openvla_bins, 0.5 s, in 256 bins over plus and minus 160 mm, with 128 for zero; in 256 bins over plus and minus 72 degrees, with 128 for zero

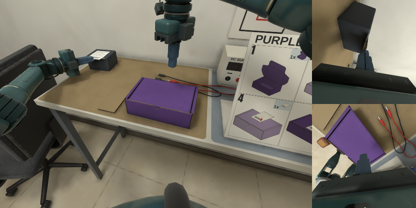R 51 -128 436, -1 75 66, 73 -45 52, 0. L -321 -221 686, 69 -40 60, 2 -82 -57, 0. Base. Head 7 41. Camera 365, 0 -75 -66

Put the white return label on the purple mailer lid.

128 128 128 128 128 128 2 128 108 111 128 128 128 0 128 128 128 128 128
